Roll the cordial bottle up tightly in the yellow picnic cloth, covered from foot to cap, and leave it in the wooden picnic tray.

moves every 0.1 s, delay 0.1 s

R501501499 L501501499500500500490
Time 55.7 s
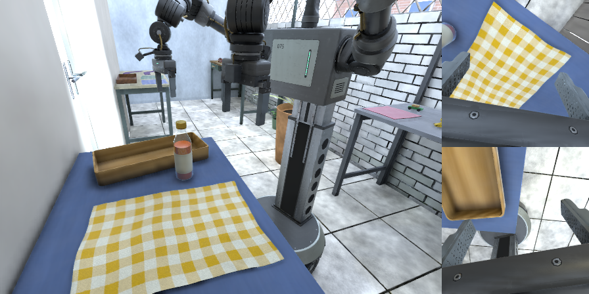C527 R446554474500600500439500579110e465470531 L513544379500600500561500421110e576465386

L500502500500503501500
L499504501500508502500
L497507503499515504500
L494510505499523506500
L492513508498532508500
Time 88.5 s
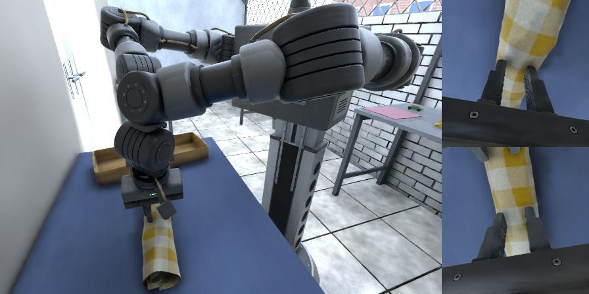C527 R459591365508597477404500470025e427499429 L466594346493597523405500470025e529507325

hold
hold
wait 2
R499502497
hold
hold
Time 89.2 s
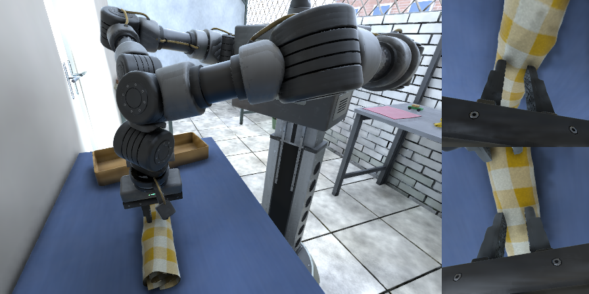C527 R460591364508597477404500470025e427499429 L465594346493597523405500470025e529507325

hold
R505505501 L491505496
R510508503 L482505494
R501510500 L478504493
R487510496 L477503493
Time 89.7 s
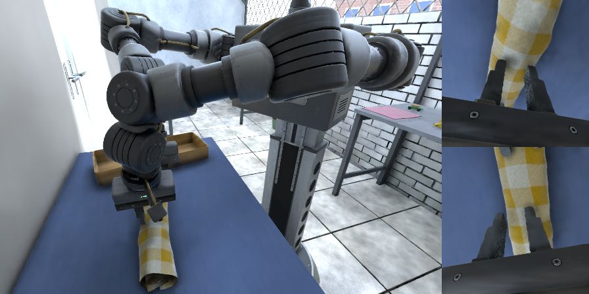C527 R463593365508597477405500470025e427500428 L461594344493597524405501470025e526508329

R479508493 L478501493
R479507493 L481497493
R479507492 L488491494
R481506493e499499502 L497485497
R488505495 L504484497499500500500
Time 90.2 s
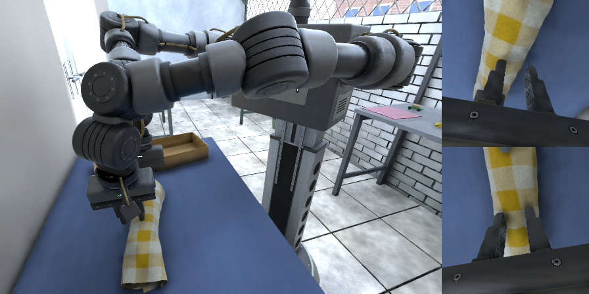C527 R453594362508597477404501470026e426502430 L453590342494597524405501470025e518509340

R494505497 L506484493
R498503497 L509480488498500499500
R499500495501500500540 L513473484497500499540
R502499489502500501540 L516468483497500499540
R506499482504500502540 L517466483497500499540
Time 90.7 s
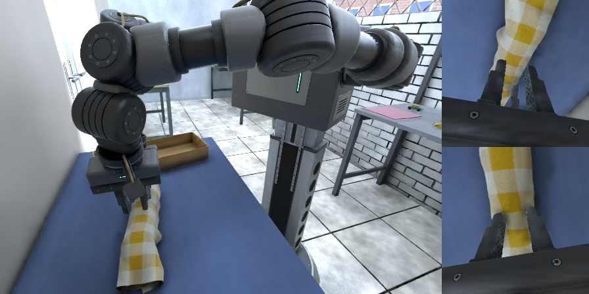C527 R451594361508597478404501470036e427501429 L459578337494598520405500470025e523499335

R508500476505500502540 L517468484497500499540e516469492
R508502474505500502540 L515472486498500499540e513472495
R506507478504500502531 L510482490499500499540e509481497
R504512482503500501500 L504492495499500499535
R501520490502500500500 L500498497
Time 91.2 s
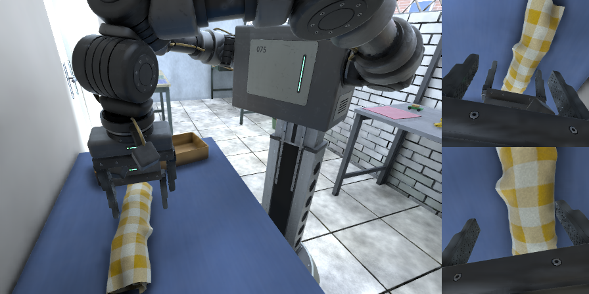C527 R455594349505599485405500470100e437501415 L466563330495599516405500470097e530486330

R499525496501500500500
R499527499
R501526500
R500518499
R499510499
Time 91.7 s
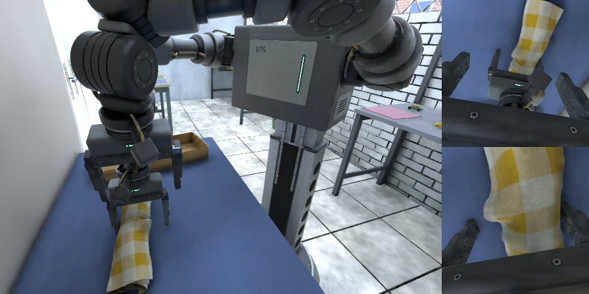C527 R455606348505599487405501470100e441509410 L466563330495599515405500470110e531485330

L499502500
hold
R499502500500500500460
R499502499500500500460
R499502499500500500460
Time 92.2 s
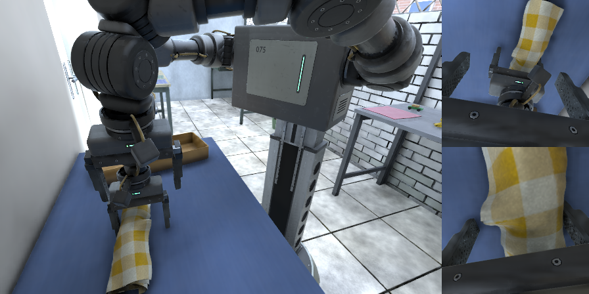C527 R455607348505599487405500470100e441511410 L466563330495599515405500470110e531485330

R500501499500500500460
R500502500500500500460
R500502500501500500460
R499502500501500500490
R499502499500500500490
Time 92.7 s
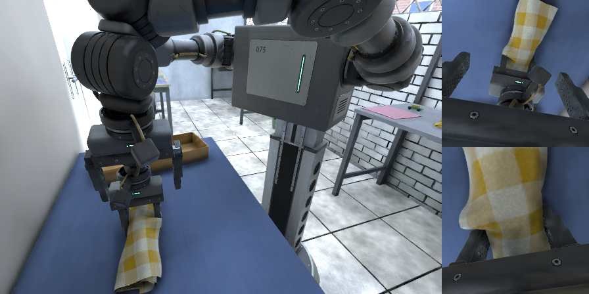C527 R455607347504599487404500470060e441511410 L466563330495599515405500470110e531485330

R500501499500500499490
R500496500e501491500
R499489500
R499477499
R500470499
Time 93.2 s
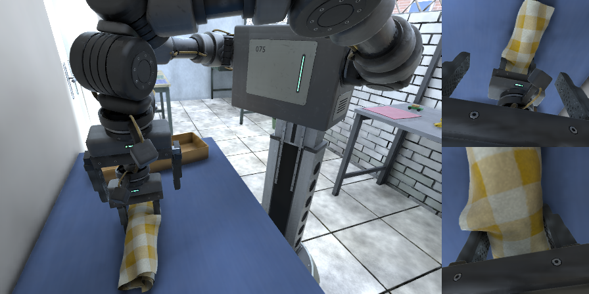C527 R455604348505599487405501470060e441508410 L466563330495599515405500470110e531485330

R500470499
R499479500
R499489500
hold
hold
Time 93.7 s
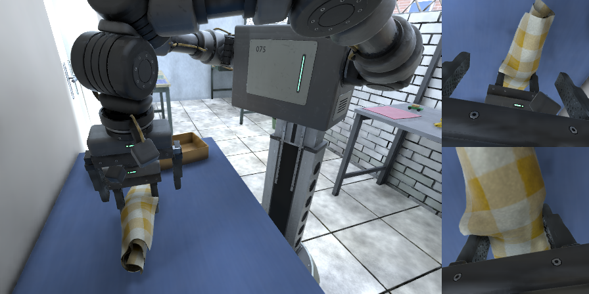C527 R455593347505599487405501470060e440501412 L466563330495599515405500470110e531485330

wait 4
R500500500
hold
hold
hold
R498495504500498500500
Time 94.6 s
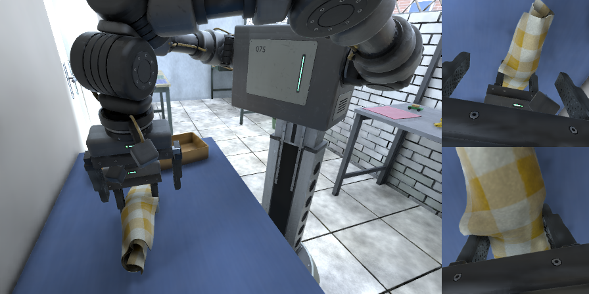C527 R455593347505599487405501470060e440501412 L466563330495599515405500470110e531485330

R497489509500495500500
R495482517500490500500
R495478524501485500500
R492477532501480500500e484472528
R490481539501477500500e482474533
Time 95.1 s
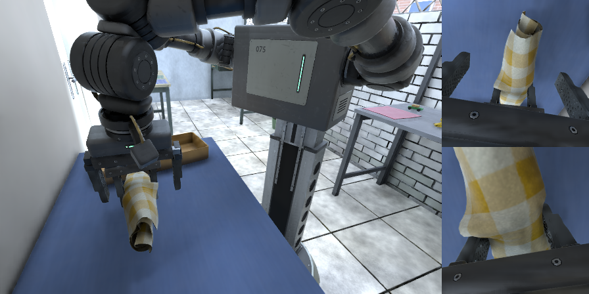C527 R454587354507599487409501458060e436495418 L466563330495599515405500470110e531485330

R489489544501474500500e481479536
R489496548500471500500e481483538
R488499550500470500500e482486539
R487500550501470500500e484488538
R487500550501470500500e487489537
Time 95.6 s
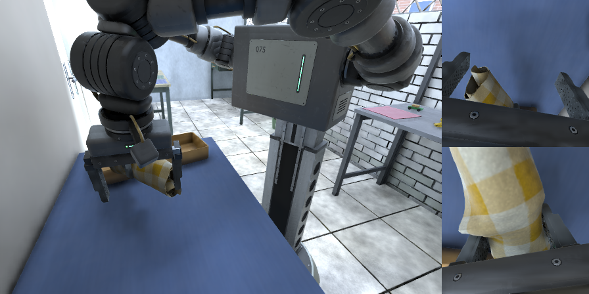C527 R449581377511599491439500420060e426486437 L466563330495599515405500470110e531485330

R488500549501470500500
R488499550500469500500e486498541
R488499550500469500500
R487500550500470500500e488503543
R487500550501470501500e490505542
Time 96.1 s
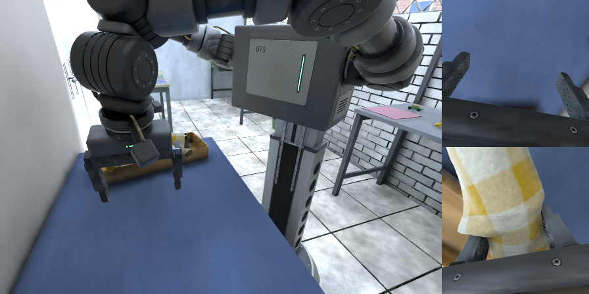C527 R443581404514599499490500401060e419484457 L466563330495599515405500470110e531485330

R487500549501470501500e493503541
R488500546500471500500e497498539
R490500538500476500500e499496533
R492499529500482500500e501497525
R495499517501489500500e501497515
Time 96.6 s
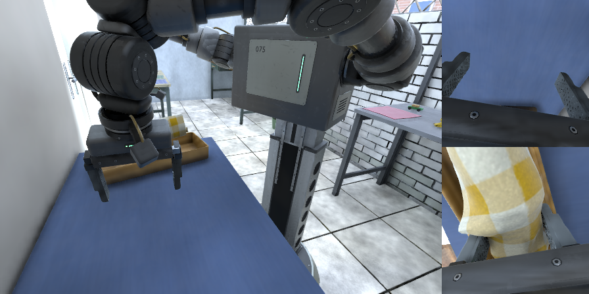C527 R437582429513599506540500408060e415486478 L466563330495599515405500470110e531485330

R497499508501494500500e501498508
Re501497503
hold
hold
R500500499499500501500
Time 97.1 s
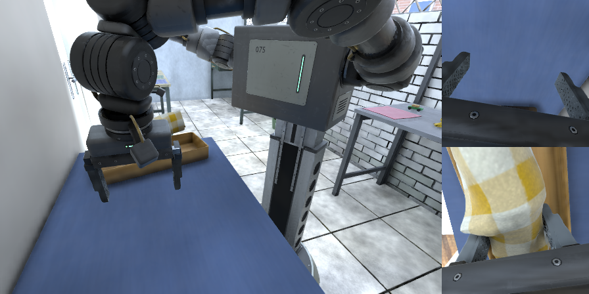C527 R435581434512599508550501413060e415486481 L466563330495599515405500470110e531485330

hold
hold
hold
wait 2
R499499498
hold
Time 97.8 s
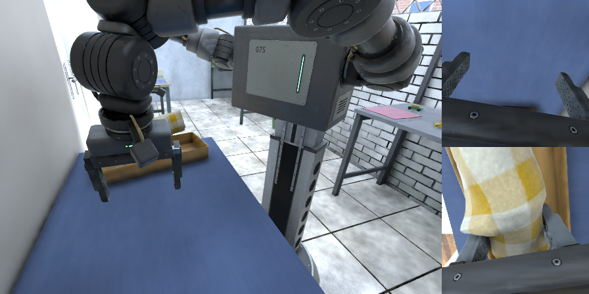C527 R435582434512599507550500413060e415486482 L466563330495599515405500470110e531485330

hold
hold
R500505499
R501512499e497511499
R501521499e495520497
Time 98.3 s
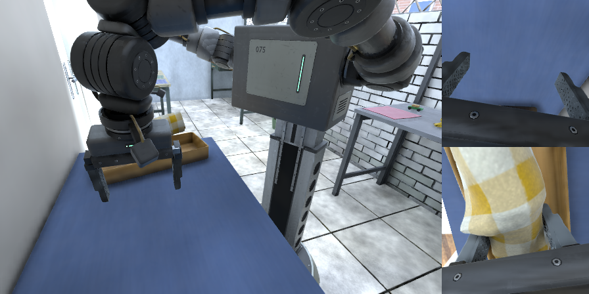C527 R436583433512599507550501413060e415487481 L466563330495599515405500470110e531485330

R500529499e495522495
R500534499e496520493
R500535498e496525493
R500529498e496527498
R501524499e497523500
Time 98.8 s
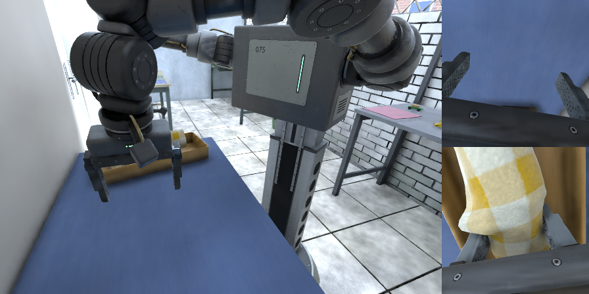C527 R436599433512599507550501413060e412499478 L466563330495599515405500470110e531485330

R500516500e499512500
R500510499e500503498
R499505499
hold
hold
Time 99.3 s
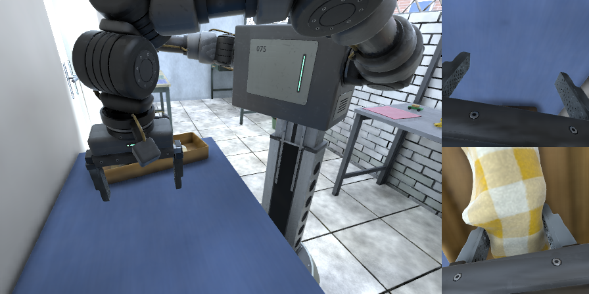C527 R436604433511599507550501413059e411505477 L467563330495599515405500470110e531485330

hold
hold
R499507500500501499526
hold
hold
hold
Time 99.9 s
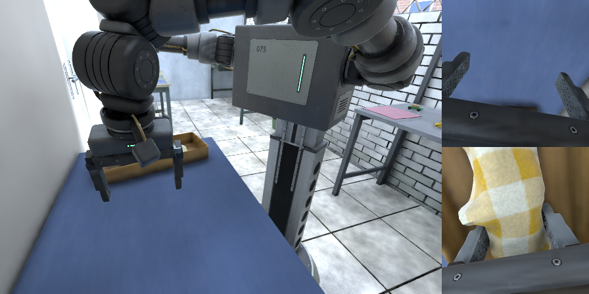C527 R436605433512599507549500413070e411506477 L467563330495599515405500470110e531485330

hold
hold
R500499499
R499496499
R499491499
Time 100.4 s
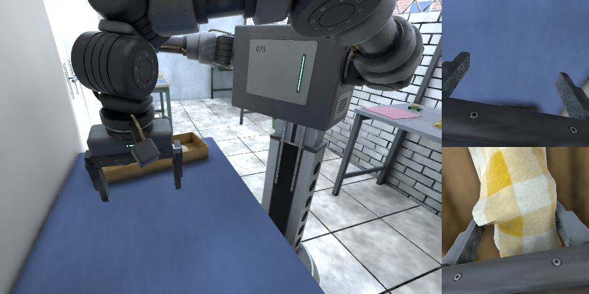C527 R436605433512599507549500413085e411506477 L466563330495599515405500470110e531485330

R499482500
R500474499
R502469496
R503467491501500500525
R507468482e505474488
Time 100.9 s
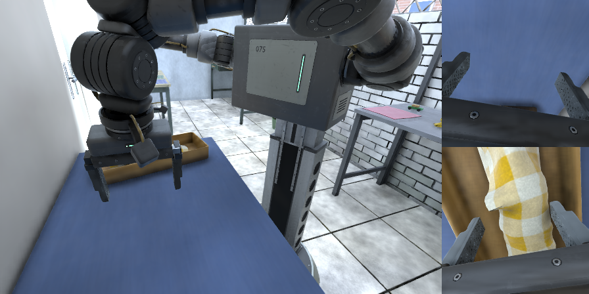C527 R437594432512599507549500413085e412500480 L466563330495599515405500470110e531485330

R511471474e507474477
R514474468
R514478466
R511484473
R508489482
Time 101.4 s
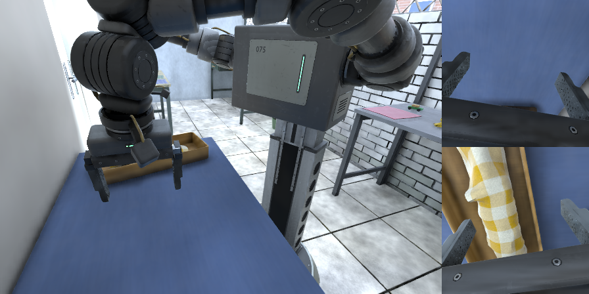C527 R442578419512599507549501413110e415488468 L466563330495599515405500470110e531485330

R503495490
hold
hold
hold
hold
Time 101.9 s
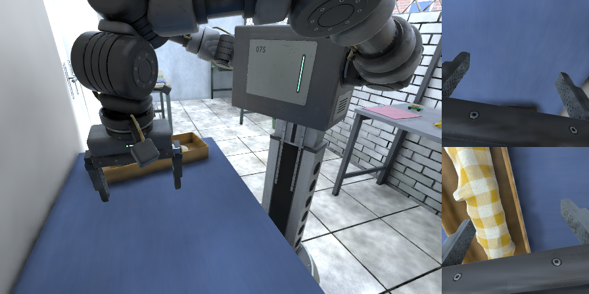C527 R445575414512599507549501413110e417486463 L466563330495599515405500470110e531485330

hold
hold
hold
hold
hold
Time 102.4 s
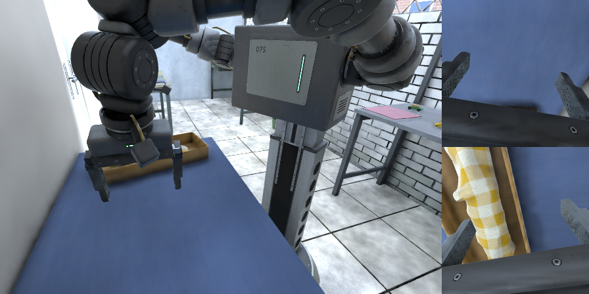C527 R445575414512599507549501413110e417486463 L466563330495599515405500470110e531485330

hold
hold
hold
hold
hold
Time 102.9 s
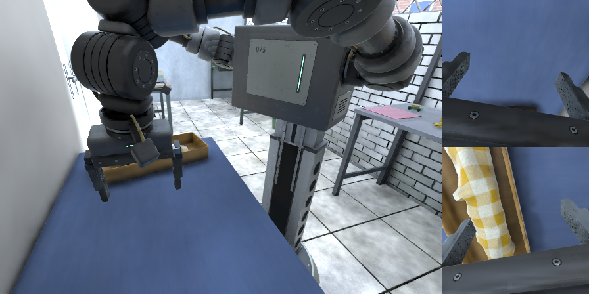C527 R445575414512599507549501413110e417486463 L466563330495599515405500470110e531485330

done
